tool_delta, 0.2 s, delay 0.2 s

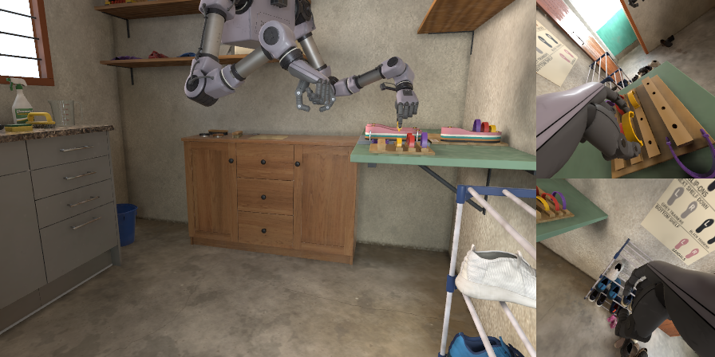R 125 32 968, 0 100 0, 95 0 -30, 12, tips 15 27 108, 23 65 110, 5 44 74, -11 40 66, -27 38 59. L 523 93 1406, 0 100 -1, 17 1 99, 35, tips 15 -12 125, 23 -80 125, 5 -45 63, -12 -42 56, -28 -40 51. Base. Camera 1049, 0 22 98, 100 0 0

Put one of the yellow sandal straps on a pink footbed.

R501500500500500500501t500500500i500500500m500500500r500500500l500500500 L467592492500500500485t501491499i499509499m500500500r500500500l500501500 B500500500
